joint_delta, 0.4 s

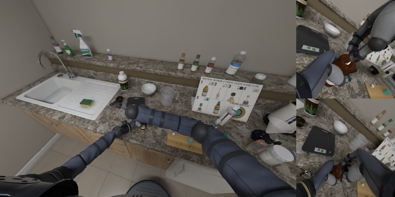R joints 58 -3 -83 84 18 -100 96, 513 103 1056, 4 -1 -100, 96 -29 4, 19, tips 17 29 123, 24 58 124, 6 68 125, -10 43 56, -22 42 51. L joints 8 29 -34 85 113 -17 -10, 518 68 977, 11 -94 -31, -99 -11 0, 18, tips 15 -22 123, 21 -57 124, 5 -52 125, -12 -62 120, -27 -74 109. Torso joints 902. Base. Head 8 45. Camera 130 11 1616, 70 10 -71, 14 -99 0

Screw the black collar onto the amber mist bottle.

R500500500501501499498485t495514496i499498500m499484493r500499500l501499500 L502500503495504493501485t502474494i499515495m500504498r500504499l500503500 B500500500 E500500
